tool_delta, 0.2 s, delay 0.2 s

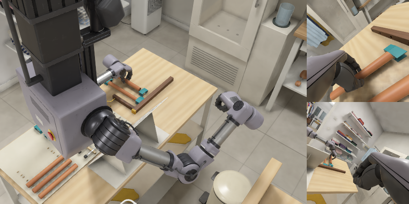R 350 1088 1020, -18 86 47, -32 -50 80, 0, tips 15 41 123, 21 51 125, 5 49 125, -12 41 60, -27 39 55. L -90 1397 1491, -1 100 1, -63 0 -77, 18, tips 15 -30 124, 22 -63 125, 5 -63 125, -12 -42 56, -28 -40 51. Base. Camera 2231, 4 73 69, 100 -5 0

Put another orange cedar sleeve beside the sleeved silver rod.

R500500500500500500501t501503499i500498499m500499500r500500500l500500500 L506499514500501500485t502486496i499507498m500507497r500500500l500500500 B500500500
